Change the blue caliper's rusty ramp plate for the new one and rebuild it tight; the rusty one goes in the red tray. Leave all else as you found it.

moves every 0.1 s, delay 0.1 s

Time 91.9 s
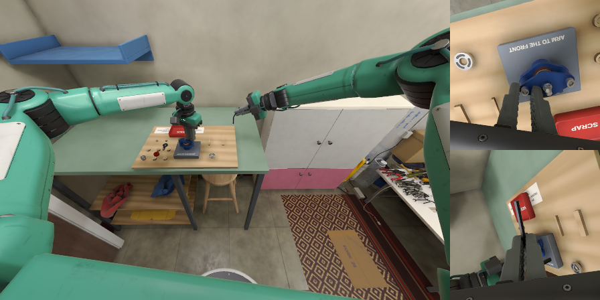C544 R515593405419550530547587483004e591520313 L463615382500600500409500541014e390548325

L500499499500475500492e504498502
L500499499500450500500
L500499499500438500500e503496501
L500499499500438500500
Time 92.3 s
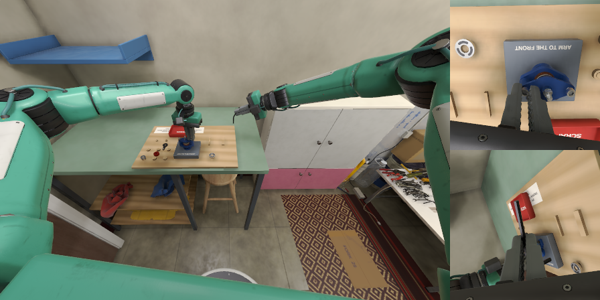C544 R515592405419550530547587483004e591520313 L463615382500600500400500497009e390547325

L500499499500438500497e503496501
L500499499500437500497
L500499499500437501497e503496501
L501499499500438500497
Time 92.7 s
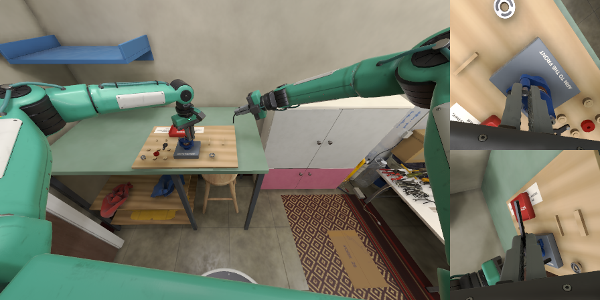C544 R515592405419550530547587483004e591520313 L463614382500600500440500420009e390545325

L501499499500438500500e505495502
L501499499500437500500
L501499499500437500500e504494501
L500499499500437500500
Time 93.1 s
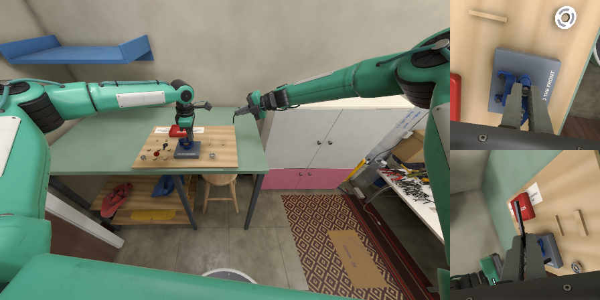C544 R515592405419550530547587483004e591520313 L463614382500600500526500403009e391543325

L500499499500438500500e505495502
L500499499500438500500
L501499499500437500500e506494502
L501499499500437500500
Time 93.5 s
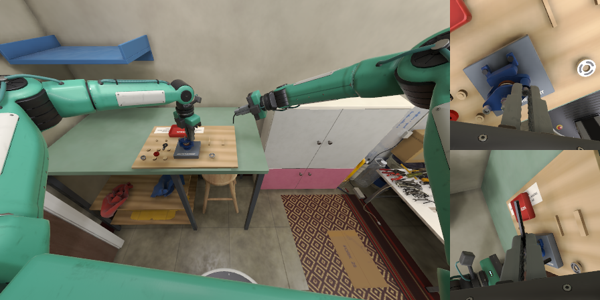C544 R515593405419550530547587483004e591520313 L463615382500600500591500460009e392540324

L500499499500438500500e504495501
L500499499500438500500
L500499499500438500500e505493501
L500499499500437500500
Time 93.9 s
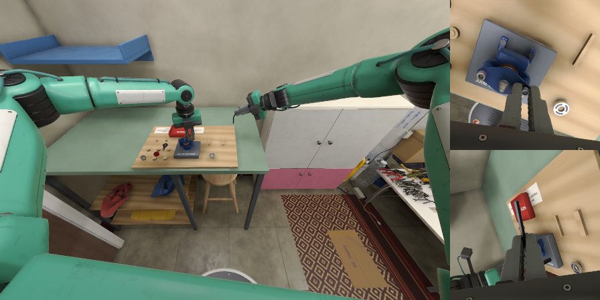C544 R515593405419550530547587483004e591520313 L463614382500600500589500546009e393537324

L500499499500437500500e506492501
L500499499500438500500
L500499499500438500500e507491501
L500499499500441500500
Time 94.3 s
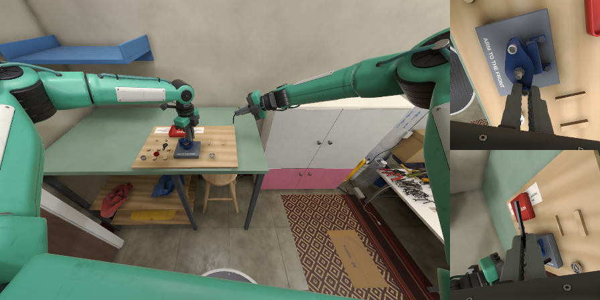C544 R515593405419550530547587483004e591520313 L463614382500600500519500598009e394534324

L500499499500462501500
hold
L500499499500498500500
hold
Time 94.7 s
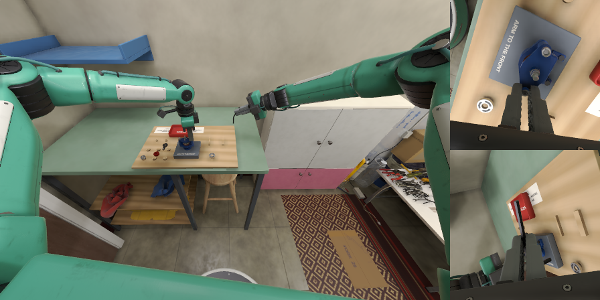C544 R515593405419550530547587483004e591520313 L463614382500600500475500597009e395532324

L500499499501504500506
L500499499501525500500
L500499499500548500500e500508503
L500499499500560500500
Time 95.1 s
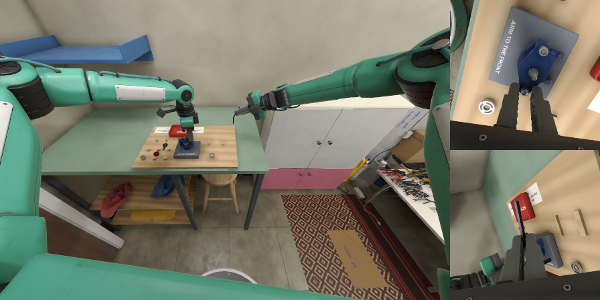C544 R515593405419550530547587483004e591520313 L463614382500600500498500600015e394534324

L501499499500562500500e500510503
L501500498500562500500
L500499499501563500500e500508502
L500499499500562500500
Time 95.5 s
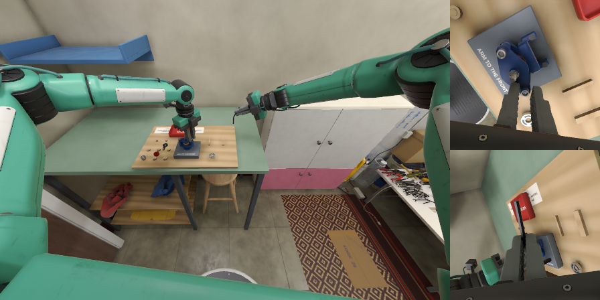C544 R515593405419550530547587483004e591520313 L463615382500600500576500565015e393537324

L500499499500563501500e502507503
L501499499500563501500
L501499499500562500500e500508502
L501499499500562500500
